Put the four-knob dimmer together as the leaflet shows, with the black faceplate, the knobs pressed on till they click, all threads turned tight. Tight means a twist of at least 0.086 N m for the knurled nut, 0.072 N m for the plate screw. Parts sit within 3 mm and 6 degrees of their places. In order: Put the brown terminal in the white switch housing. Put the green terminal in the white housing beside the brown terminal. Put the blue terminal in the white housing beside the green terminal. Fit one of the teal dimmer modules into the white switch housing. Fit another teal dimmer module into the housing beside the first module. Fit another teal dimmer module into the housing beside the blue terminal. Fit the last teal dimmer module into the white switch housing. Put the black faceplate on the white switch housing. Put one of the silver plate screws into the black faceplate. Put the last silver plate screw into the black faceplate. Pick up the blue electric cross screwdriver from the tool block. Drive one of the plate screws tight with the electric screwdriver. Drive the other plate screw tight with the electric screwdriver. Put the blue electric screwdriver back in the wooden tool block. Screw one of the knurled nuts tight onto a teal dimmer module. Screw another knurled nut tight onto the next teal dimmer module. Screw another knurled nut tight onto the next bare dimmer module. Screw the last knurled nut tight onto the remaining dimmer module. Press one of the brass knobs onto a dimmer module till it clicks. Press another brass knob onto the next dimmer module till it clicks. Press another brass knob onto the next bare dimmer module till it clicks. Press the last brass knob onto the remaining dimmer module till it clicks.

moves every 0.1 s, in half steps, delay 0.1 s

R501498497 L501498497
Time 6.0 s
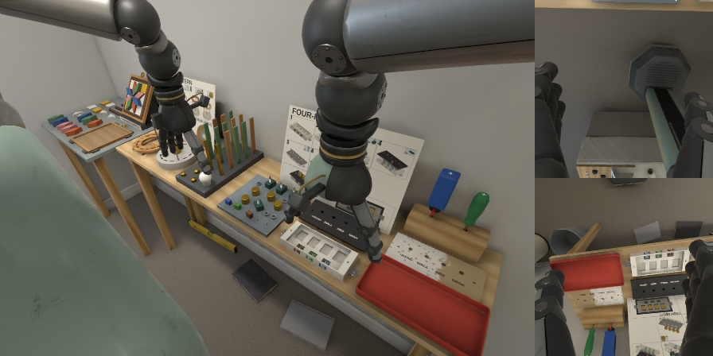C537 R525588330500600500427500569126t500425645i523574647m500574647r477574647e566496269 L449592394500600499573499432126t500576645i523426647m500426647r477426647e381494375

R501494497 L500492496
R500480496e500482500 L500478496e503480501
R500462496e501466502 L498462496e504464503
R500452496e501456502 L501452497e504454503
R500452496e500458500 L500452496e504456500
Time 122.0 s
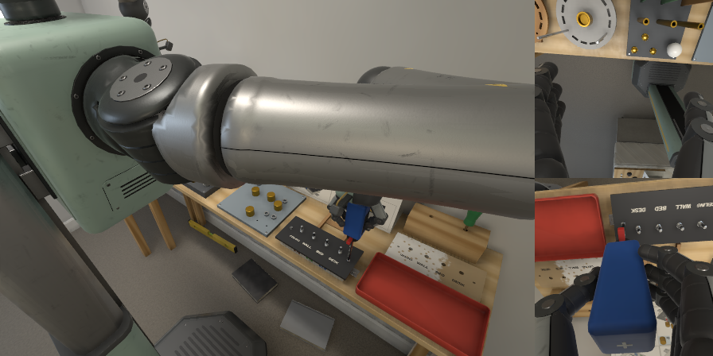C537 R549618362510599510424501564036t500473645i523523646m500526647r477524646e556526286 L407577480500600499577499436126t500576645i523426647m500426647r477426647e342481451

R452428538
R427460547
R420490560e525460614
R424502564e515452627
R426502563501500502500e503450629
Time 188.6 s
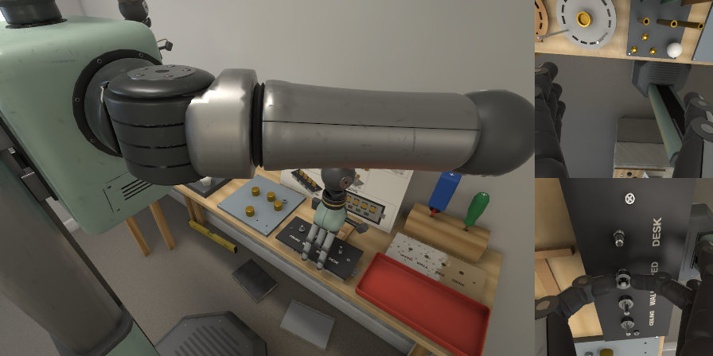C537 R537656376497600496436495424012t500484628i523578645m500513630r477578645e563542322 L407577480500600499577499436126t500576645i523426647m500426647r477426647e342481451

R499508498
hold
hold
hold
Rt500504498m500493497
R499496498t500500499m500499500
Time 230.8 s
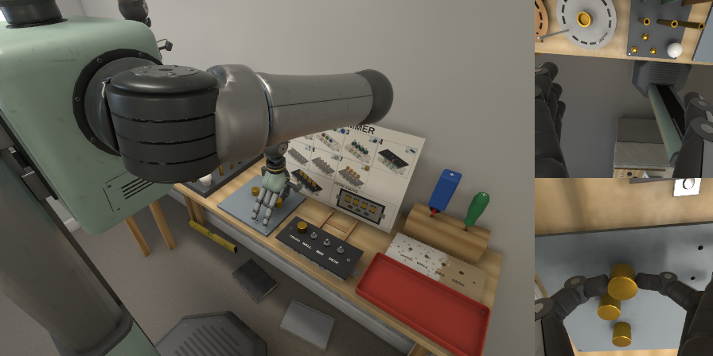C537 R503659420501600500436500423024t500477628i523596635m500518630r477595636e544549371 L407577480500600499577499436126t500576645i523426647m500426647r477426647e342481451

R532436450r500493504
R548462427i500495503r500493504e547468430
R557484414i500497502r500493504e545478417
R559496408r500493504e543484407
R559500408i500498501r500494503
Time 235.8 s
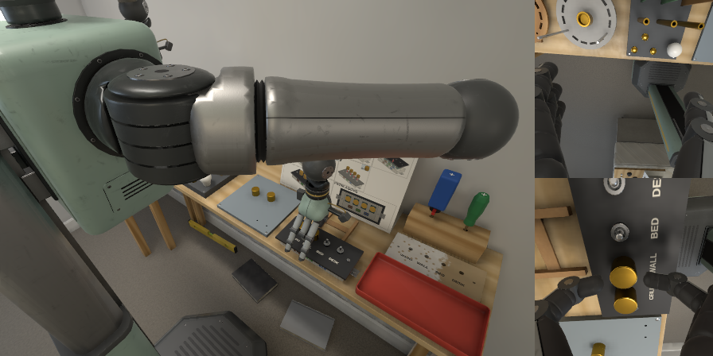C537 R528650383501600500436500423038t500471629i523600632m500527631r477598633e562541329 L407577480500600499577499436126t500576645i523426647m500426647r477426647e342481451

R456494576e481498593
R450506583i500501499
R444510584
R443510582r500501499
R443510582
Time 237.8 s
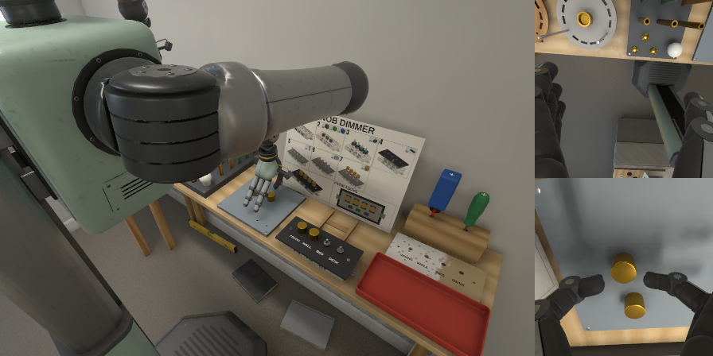C537 R496657432500600499436499424037t500472628i523602629m500527631r477602630e536549381 L407577480500600499577499436126t500576645i523426647m500426647r477426647e342481451

R499518498
hold
hold
hold
R501498497t500502500m500498500r500501499
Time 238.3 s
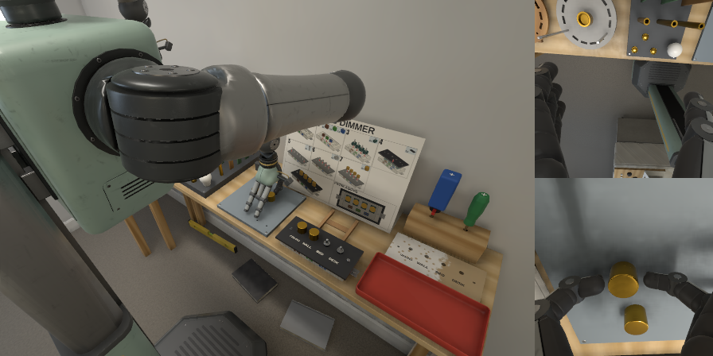C537 R496662432500600500436500424037t500472628i523602629m500527631r477602630e535552380 L407577480500600499577499436126t500576645i523426647m500426647r477426647e342481450

Rt500505500m500495500
hold
Rm500495500
Rt500503500m500495500
Rm500495500
Rt500498500m500499500
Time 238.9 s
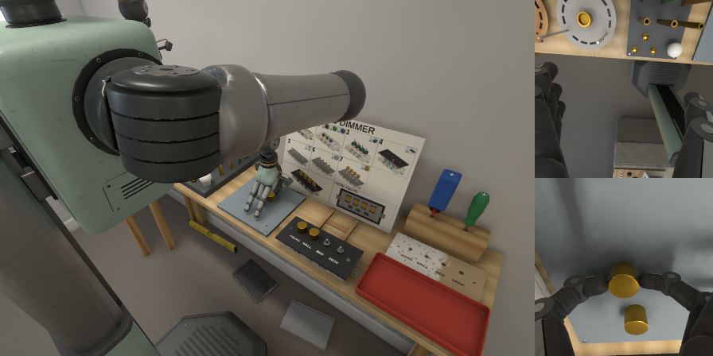C537 R496662432500600500436500424028t500476629i523602629m500521631r477601631e535552380 L407577480500600499577499436126t500576645i523426647m500426647r477426647e342481451

Rt500500499i500498501m500496498r500501499
Rt500503498i500495504m500493496r500498502
R501500497t500506497i500494505m500491495r500494505
R501496497i500494505m500492496r500492506
R500476496t500507498i500494505m500491497r500492506
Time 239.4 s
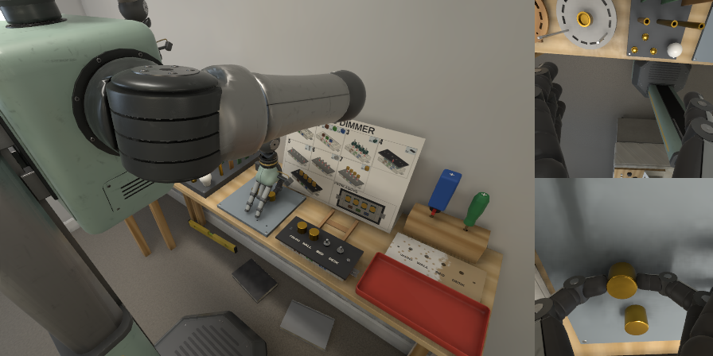C537 R496662432500600500436500424024t500477628i523598633m500518629r477598634e535552380 L407577480500600499577499436126t500576645i523426647m500426647r477426647e342481451

R502452495i500493505r500494504
R510436480i500493504r500493504
R523432460i500493504m500490496r500494504
R539450438i500493504r500493504
R552474418i500493504r500494503
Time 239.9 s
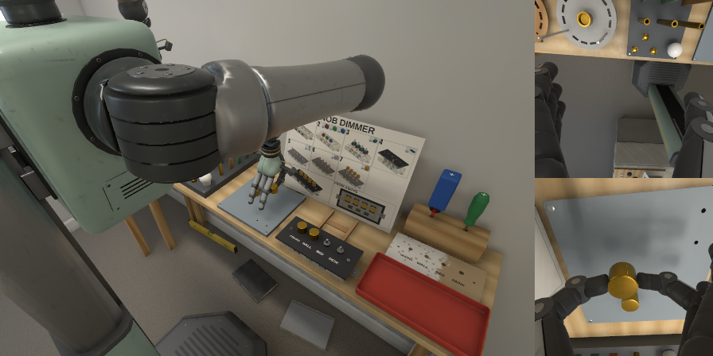C537 R499649428500600501436500424023t500478628i523588639m500518630r477588640e542545376 L407577480500600499577499436126t500576645i523426647m500426647r477426647e342481451

R561490409i500493504r500496502
R562498411i500493503r500497502e548488418
R562500411r500496502e543484413
R561498414r500497501
R560500412497500499500r500499500
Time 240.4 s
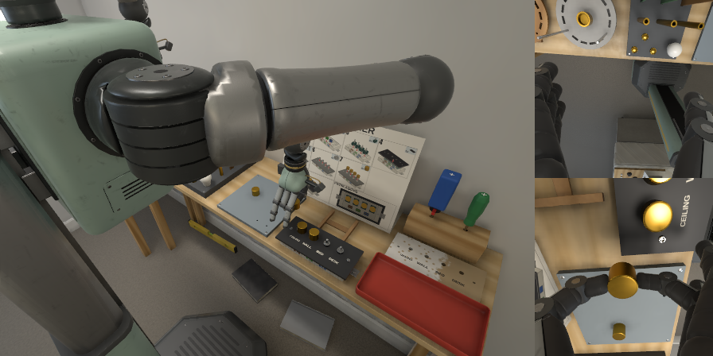C537 R516646405500600501436500423023t500478628i523579644m500518630r477581644e556540353 L407577480500600499577499436126t500576645i523426647m500426647r477426647e342482451

R561500409r500499500
R558502411
R553504416
R541510437
R529514458500500500500
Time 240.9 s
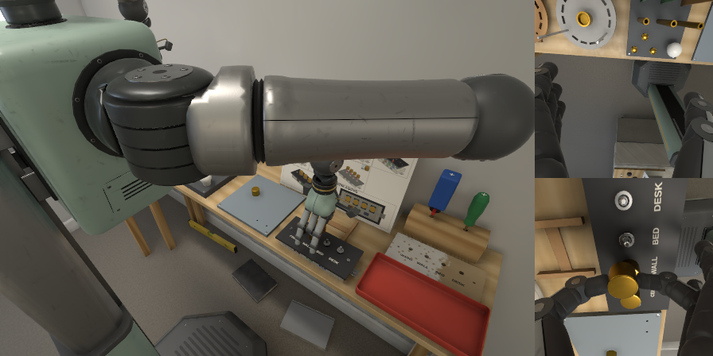C537 R532647382501600499436500423023t500478628i523578645m500518630r477578645e563538325 L407577480500600499577499436126t500576645i523426647m500426647r477426647e342482451

R512510479
hold
R499500498
hold
R499500498t500507497i500501500m500488494e501496506
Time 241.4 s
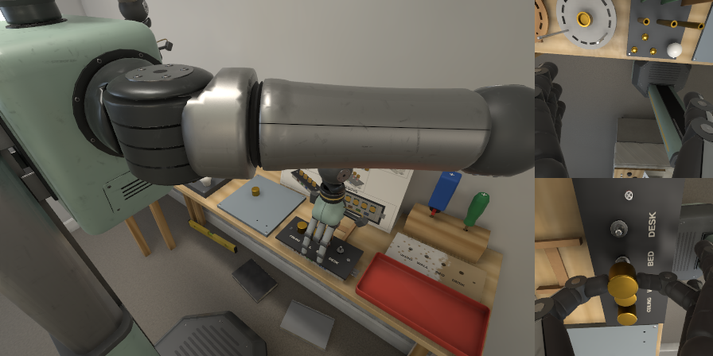C537 R536649376500600499436500423023t500478628i523578645m500518630r477578645e563539318 L407577480500600499577499436126t500576645i523426647m500426647r477426647e342481451

R499510498t500512494i500502499m500481489r500502499e500502509
R499520498t500514493i500501500m500478487r500501500e500508509
R500526500m500477487
R499528498t500514493i500499501r500499500
R499526498
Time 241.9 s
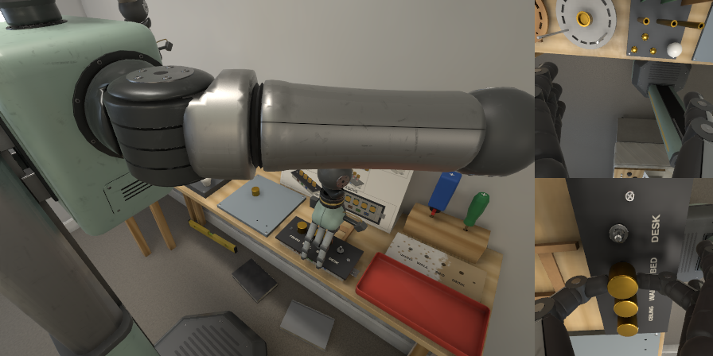C537 R536653376501600499436500423022t500478628i523579644m500518630r477580645e563540320 L407577480500600499577499436126t500576645i523426647m500426647r477426647e342482450

R499524498
R499516498
R499512498
R499502498
R499492498
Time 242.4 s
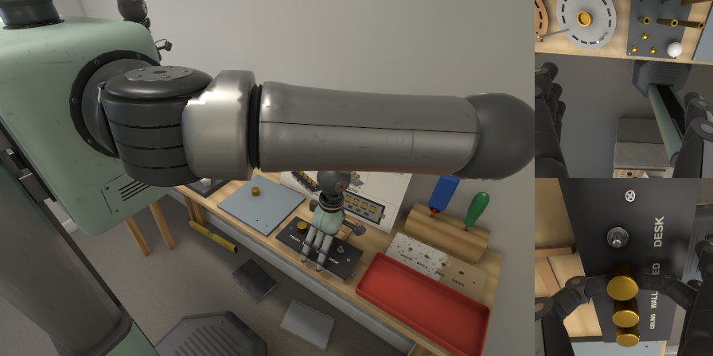C537 R536656376501600499436500423023t500478628i523578645m500518629r477578645e563542321 L407577479500600499577499436126t500576645i523426647m500426647r477426647e342482451

R499492498
hold
hold
hold
R499494498t500511495m500482490
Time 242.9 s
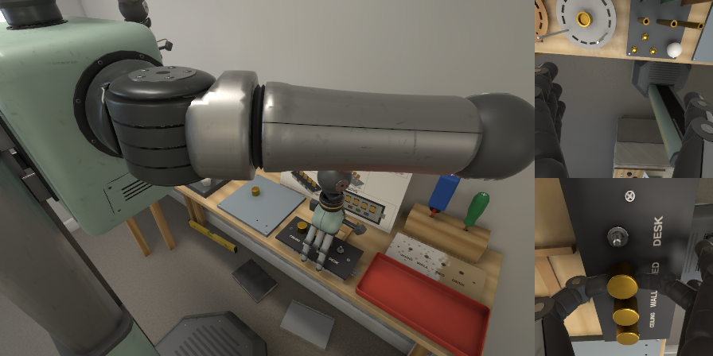C537 R536656376500600499436500423022t500478629i523578645m500518631r477578645e563542320 L407577480500600499577499436126t500576645i523426647m500426647r477426647e342482450

Rt500504498m500493497
Rt500500499m500500501
R497494499t500499500m500501500
hold
Rt500499499m500500499
R499498498t500498499i500502499m500503499r500502499
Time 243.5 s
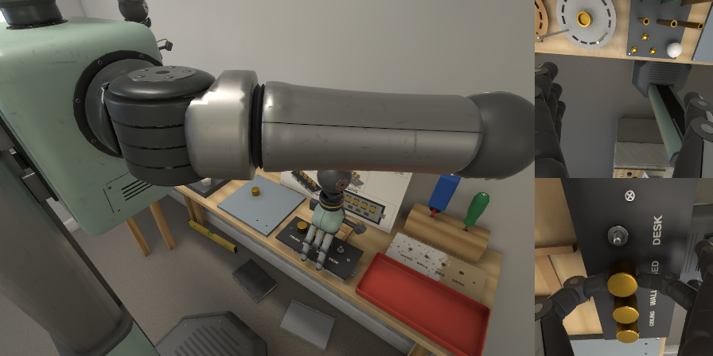C537 R536655376500600499436500423027t500476629i523578645m500520631r477578645e563542320 L407577480500600499577499436126t500576645i523426647m500426647r477426647e342482450

Rt500494500i500509495m500508499r500509496
Rt500494500i500514492m500508499r500513493
R499496498t500497500i500516490m500504500r500514492
R499476498t500501500i500515490r500513491
R495458503i500511492r500511492
R475462527t500501500i500507494r500509493
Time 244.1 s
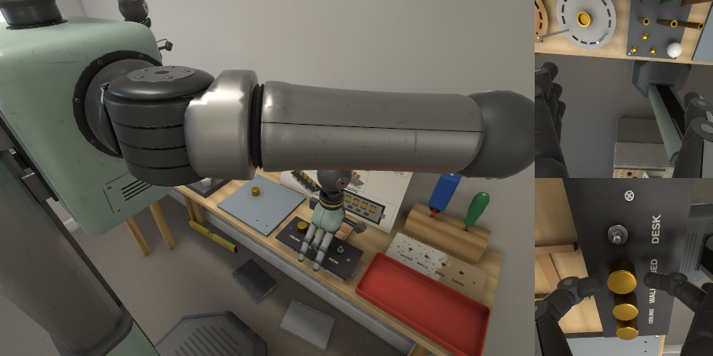C537 R536653376501600499436500423038t500471629i523595635m500527631r477593636e563541319 L407577480500600499577499436126t500576645i523426647m500426647r477426647e342482450

R455476554e498490572
R442492574i500502498
R438502580
R433506580i500501499
R434508575
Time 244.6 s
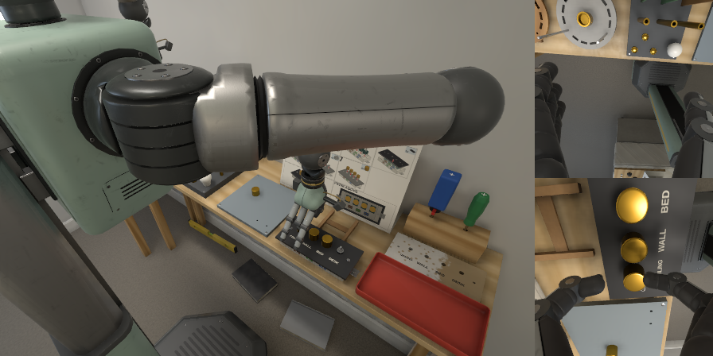C537 R526648389501600500436500423037t500472629i523602630m500526631r477602630e561540338 L407577480500600499577499436126t500576645i523426647m500426647r477426647e342481451

R432506576
R428506573e457514593
R431506574e451512589
R433508578e445514585
R435508579e442514578
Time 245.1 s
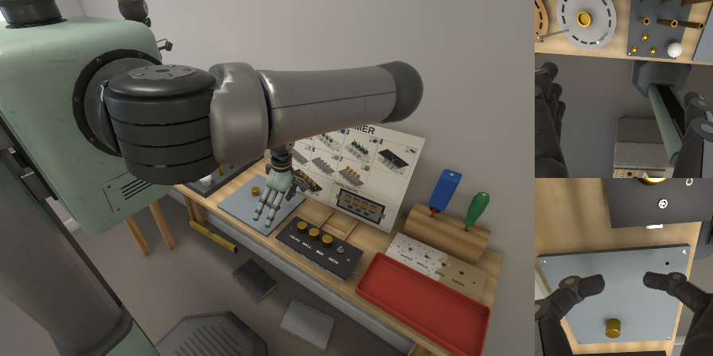C537 R505650413500600499436500424037t500472629i523602629m500526631r477602630e550545365 L407577480500600499577499436126t500576645i523426647m500426647r477426647e342481451

R437508578e435516574
R439508577e433512569
R442506574
R454504557
R468502539
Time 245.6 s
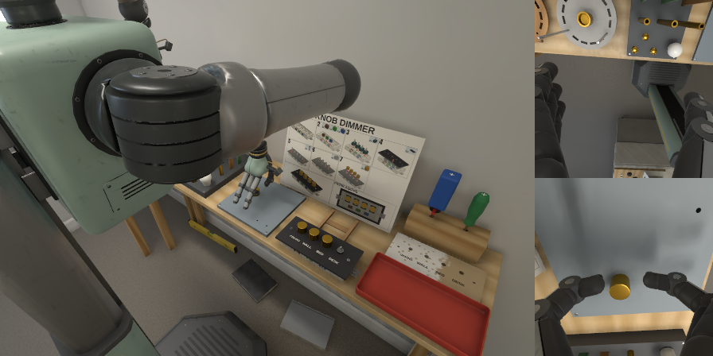C537 R487653435500600499435499424037t500472629i523602629m500526631r477602630e531548385 L407577480500600499577499436126t500576645i523426647m500426647r477426647e342482450

R484500518
hold
R501498497
hold
R499502498
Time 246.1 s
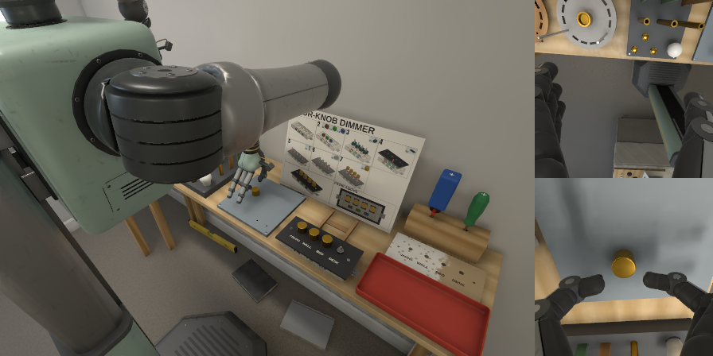C537 R482653440500600499436499424037t500472629i523602629m500526631r477602630e526549389 L407577480500600499577499436126t500576645i523426647m500426647r477426647e342481450

R499516498
R500532496
R500538496
R500534496
R501518497
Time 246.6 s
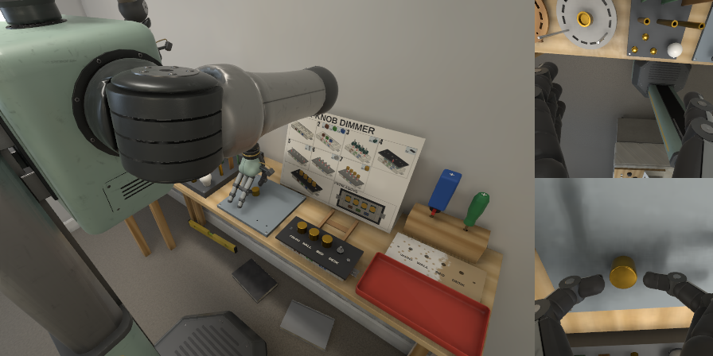C537 R482659440500600499435499424037t500472629i523602629m500526631r477602630e524553389 L407577480500600499577499436126t500576645i523426647m500426647r477426647e342481450

hold
hold
hold
Rt500503500m500496500
Rt500505500m500495500
Rm500495500
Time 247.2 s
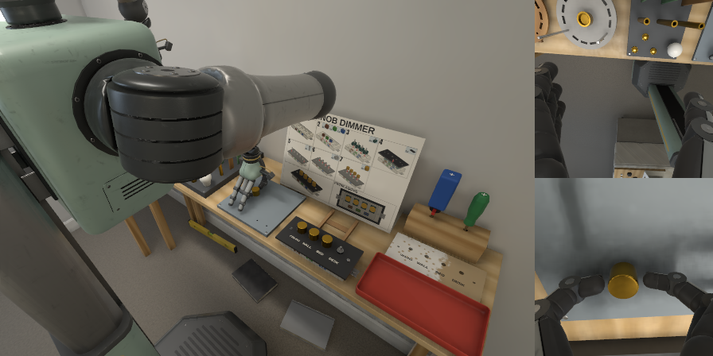C537 R482662440500600499436500424036t500472629i523602629m500526631r477602630e524554389 L407577480500600499577499436126t500576645i523426647m500426647r477426647e342481450

Rm500495500
Rt500503500m500495500
Rm500495500
Rt500499500m500498499
Rt500501498i500498502m500495497r500497503
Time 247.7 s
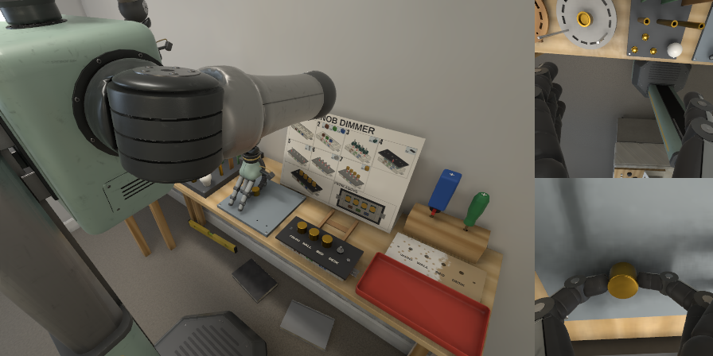C537 R482662440500600500436500424025t500477629i523602629m500519631r477602630e524554389 L407577480500600499577499436126t500576645i523426647m500426647r477426647e342481450

Rt500504497i500495504m500491495r500494505
Rt500505497i500494505m500491495
R498486496t500507497i500494505m500490496r500494505
R498462496t500507498i500494505r500494505
R507442488i500493505r500493505
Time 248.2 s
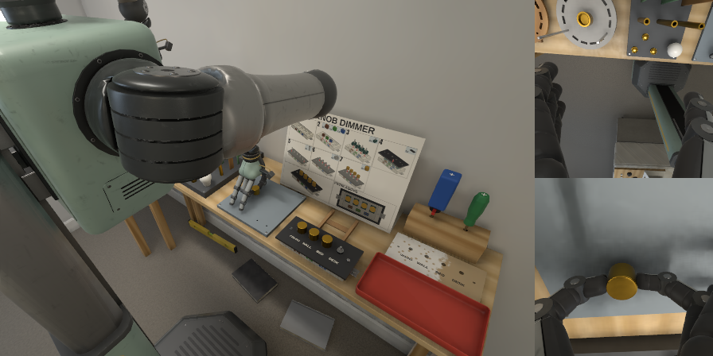C537 R482660440500600500436500424023t500477628i523596634m500518630r477596635e524554389 L407577480500600499577499436126t500576645i523426647m500426647r477426647e342481450

R521430470i500493504
R540438448i500493504
R557464429i500493504r500496503
R567486418i500493504r500495503e570482432
R569496412e568484424
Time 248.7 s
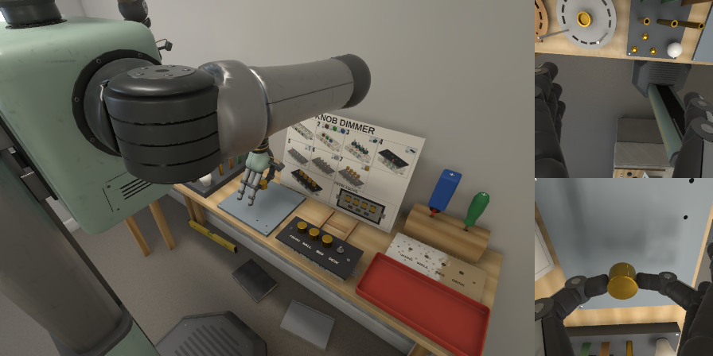C537 R493646428500600500436500424023t500478628i523586641m500518630r477589640e537545381 L407577480500600499577499436126t500576645i523426647m500426647r477426647e342481450

R567498416i500494503r500499500e562488420
R571498416i500495503r500499500e559492413
R573498420r500498501e550492413
R576500418i500497501r500496502e545486408
R575500421
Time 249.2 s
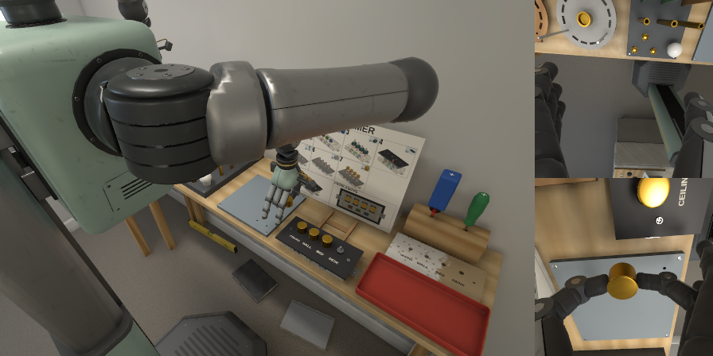C537 R513646406500600500436500423023t500478628i523579645m500518630r477584643e554542357 L407577480500600499577499436126t500576645i523426647m500426647r477426647e342481451

R572500418
R568500415r500497501
R568500415
R566500419
R566502419r500498501
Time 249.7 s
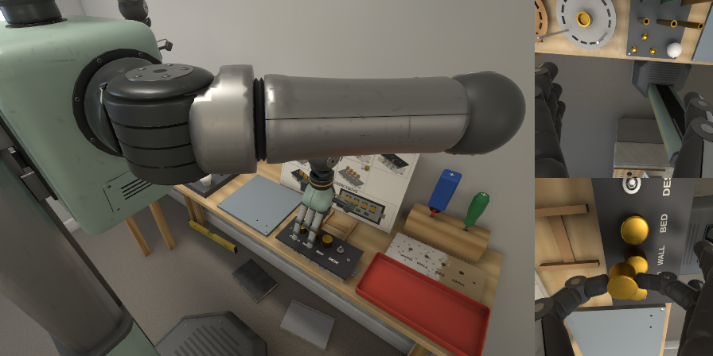C537 R531646386500600500436500423023t500478628i523577645m500518630r477579644e563539329 L407577480500600499577499436126t500576645i523426647m500426647r477426647e342481451

R556506430e499490419
R542514447
R523512474
R508506489
hold
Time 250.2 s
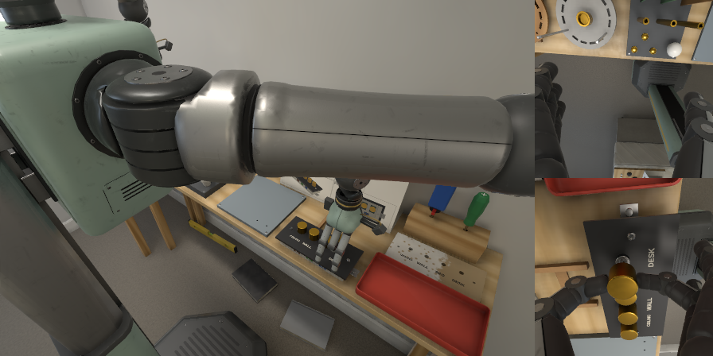C537 R545649369500600499436500423023t500478628i523577645m500518630r477578645e562538309 L407577479500600499577499436126t500576645i523426647m500426647r477426647e342482451

hold
hold
hold
R498510496t500507497i500502500m500487494r500501499
R498522496t500512494i500503499m500481489r500502499
R499526498t500514493i500501500m500478487
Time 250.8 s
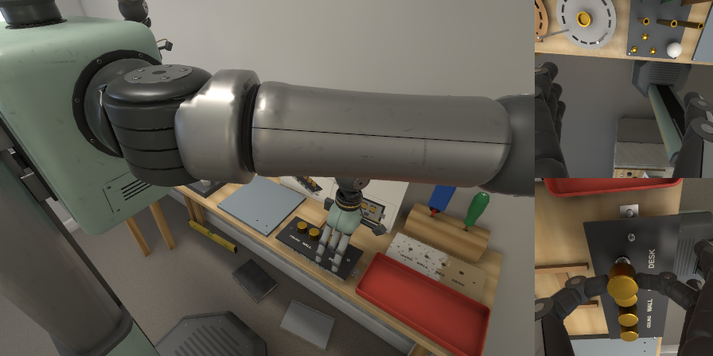C537 R545649369501600499436500423023t500478628i523577645m500518630r477578645e562538309 L407577480500600499577499436126t500576645i523426647m500426647r477426647e342481451

R501526497t500515493m500477487r500501500
R499526498i500499501r500499500
R499526498
R499516498i500499500
R499510498
